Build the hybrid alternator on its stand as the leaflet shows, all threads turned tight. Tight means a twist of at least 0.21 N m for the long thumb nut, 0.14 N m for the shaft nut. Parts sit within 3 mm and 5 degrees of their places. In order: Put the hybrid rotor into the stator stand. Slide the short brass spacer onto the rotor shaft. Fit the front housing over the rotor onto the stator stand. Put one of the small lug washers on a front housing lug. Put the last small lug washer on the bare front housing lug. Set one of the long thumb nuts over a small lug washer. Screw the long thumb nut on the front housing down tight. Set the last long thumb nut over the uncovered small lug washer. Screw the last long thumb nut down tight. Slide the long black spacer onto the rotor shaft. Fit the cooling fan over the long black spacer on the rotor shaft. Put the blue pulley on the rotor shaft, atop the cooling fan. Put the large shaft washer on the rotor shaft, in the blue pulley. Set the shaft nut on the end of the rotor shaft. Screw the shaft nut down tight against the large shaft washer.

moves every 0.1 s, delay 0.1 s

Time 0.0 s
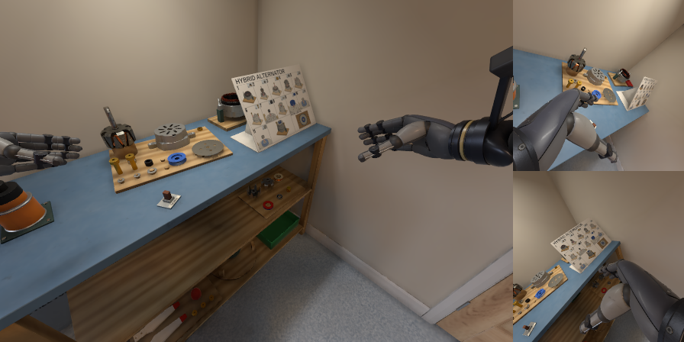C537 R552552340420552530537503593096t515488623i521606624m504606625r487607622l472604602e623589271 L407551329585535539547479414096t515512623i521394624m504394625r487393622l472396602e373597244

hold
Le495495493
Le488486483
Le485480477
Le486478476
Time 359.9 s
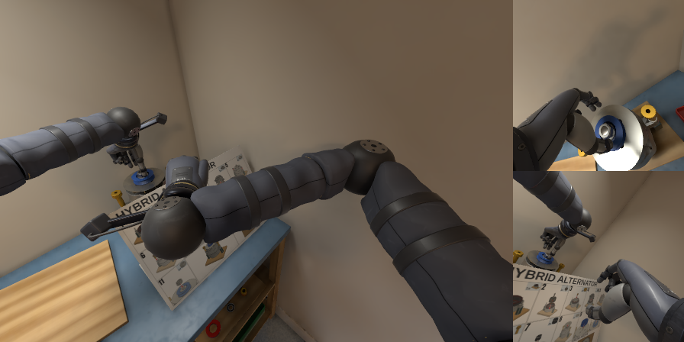C537 R458577334487582556481443580033t515514624i515579626m506544574r490540566l479539559e544553320 L399601383500600500576500436066t515495624i523411626m506416625r490460566l478461559e392547290

Lt500514499i494488498m501529459
Lm501512472
hold
Lm500501494
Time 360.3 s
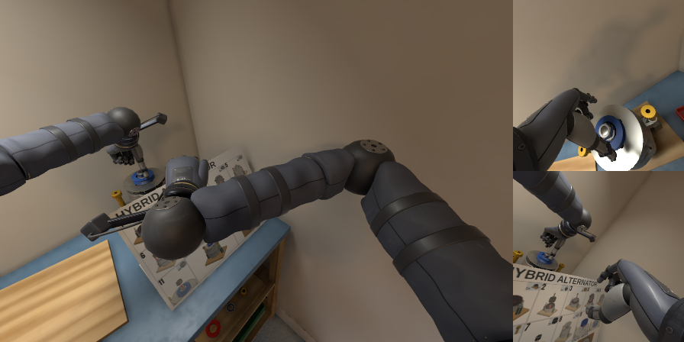C537 R458577334487582556481443580033t515514624i515579626m506544574r490540566l479539559e544553320 L399601383500600500576500436070t515511623i516395624m506456582r490460566l478461559e392547290

Lm500500495
L501499499t500492501i499508501
L503499497t500489501i499512501
L504498496t500486501i500512501
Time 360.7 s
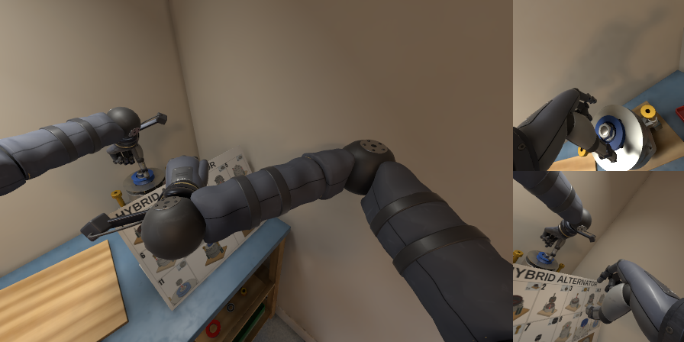C537 R458577334487582556481443580033t515514624i515579626m506544574r490540566l479539559e544553320 L399601383500600500576500435068t515510623i515397625m506457575r490460566l478461559e392547290

L504498496t500488500
L504498496t500488500i500508499
L504499497t500487500i500510500
L504499497t500487500i500510500
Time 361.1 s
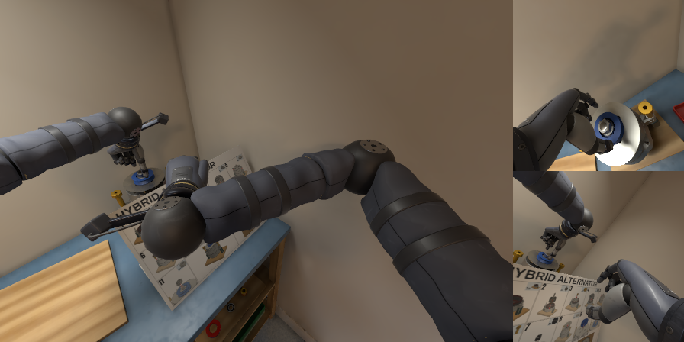C537 R458577334487582556481443580033t515514624i515579626m506544574r490540566l479539559e544553320 L401600381500600500576500436045t515494624i515411626m506457574r490460566l478461559e391547289

L504499496t500489500i500512500
L503498497t500491500i500511500
Lt500501500i500502500
Lt501495499i501506499m500500499r500499499l501499499
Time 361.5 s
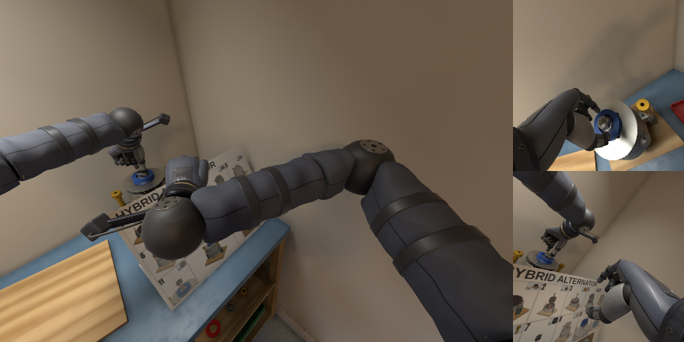C537 R458577334487582556481443580033t515514624i515579626m506544574r490540566l479539559e544553320 L402600380500600500576500435024t515480624i515425626m506457574r490460566l478461559e391546288

Lt500497500i500504500m500500501r500499500l501500500
hold
Lt499500500i500501500m500500501l500500501
Lt500498500i500504500
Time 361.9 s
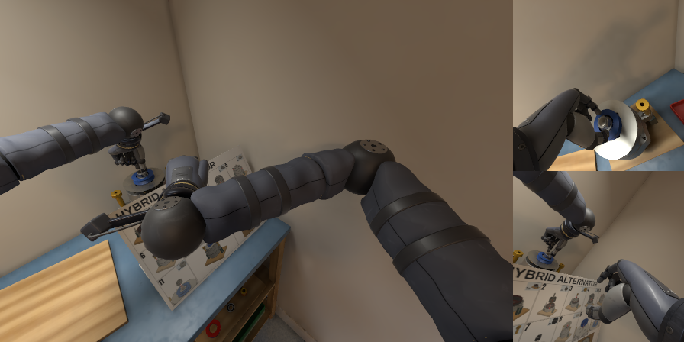C537 R458577334487582556481443580033t515514624i515579626m506544574r490540566l479539559e544553320 L402599380500600500576500436018t515477624i515430626m506457574r490459566l479461559e391546288

Lt500496500i500506500
hold
Lt500496500i500506500
Lt500496500i500506500
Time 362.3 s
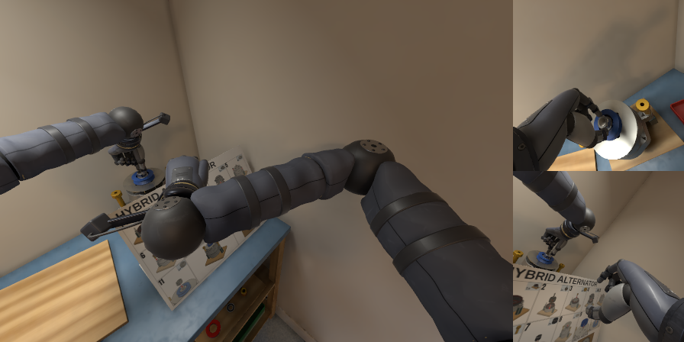C537 R458577334487582556481443580033t515514624i515579626m506544574r490540566l479539559e544553320 L402599380500600500576500436013t515473624i515434626m506457574r490459566l479461560e391546288

Lt500496500i500501499
Lt500496500i500500499
Lt500498500
Lt500494498i501511498m500500499r500500499l500500499
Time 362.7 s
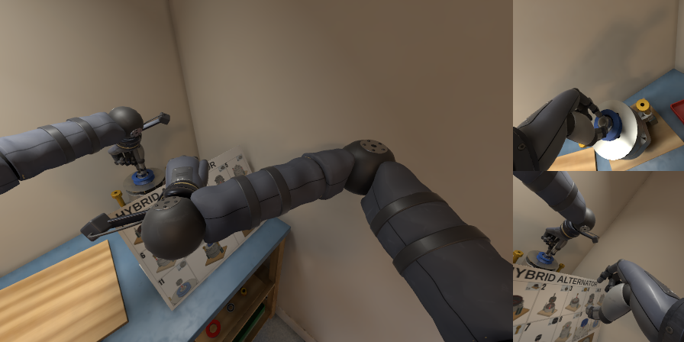C537 R458577334487582556481443580033t515514624i515579626m506544574r490540566l479539559e544553320 L402599380500600500576500435009t515470624i515435625m506457575r490459566l479461560e391546288

Lm500500497r500500498l500500498
Lr500500497
Lt500497499i501507498m500500497r500500497l500500498
Lt500496499i501508497m500500497r500500497l501499498
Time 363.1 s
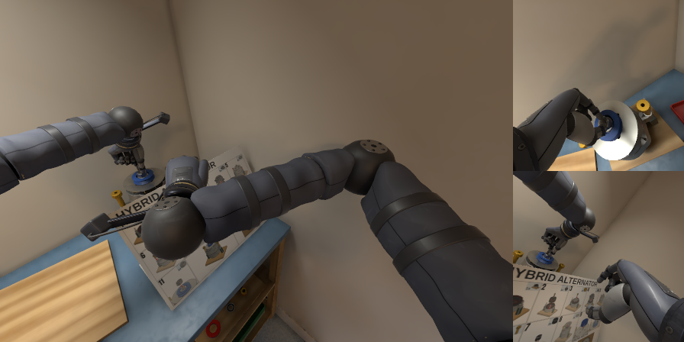C537 R458577334487582556481443580033t515514624i515579626m506544574r490540566l479539559e544553320 L402599380500600500576500436002t515466623i516441625m506457572r490459563l478461558e391546288

Lt501495499i502509497m500500497l501499498
Lt501494498i502510496m500500497r500499498l500499498
Lt501493498i502511496r500499498
L501502499t501491498i502512496m500500498l500500498
L501506499t501490497i502513495r500500498
L502511499t501489497i502514495m500499498
L502515499t501488496i502515494r499499498l500499499
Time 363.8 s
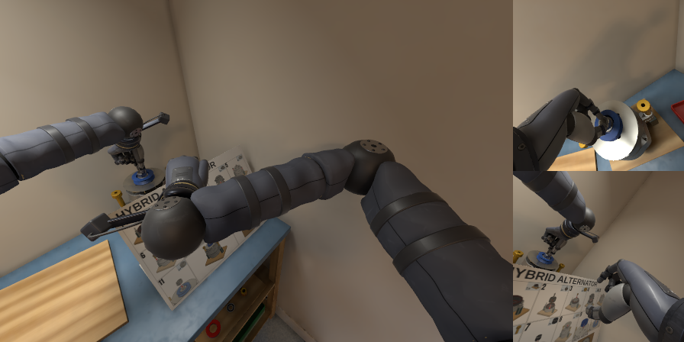C537 R458577334487582556481443580033t515514624i515579626m506544574r490540566l479539559e544553320 L402599380499600500577501436002t516466623i516441625m506456567r490458560l479460554e391546288

L501519500498503500500t501487496i502517494m500499498l500499499
L501520500498517499500t502487495i503518493m500500498l500499499
L500520499498532499500t502486494i504519492r500500499l500500499e479506483
L500520499497538500500t502485494i504520492m500500498r500500498l500500499
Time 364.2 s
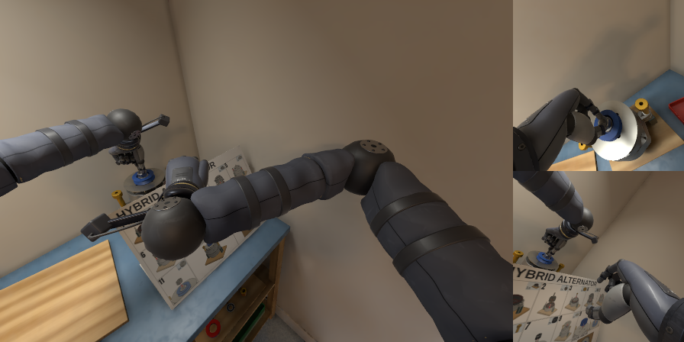C537 R458577334486582556481442580033t515514624i515579626m506544574r490540566l479539559e543553321 L402599381499600502569502428002t516465623i516440625m506455565r490458558l478459553e388548288

L501520500497539500500t500484494i503521491
L502520500497540500500
L502520500497541500500
L501520500497540500500
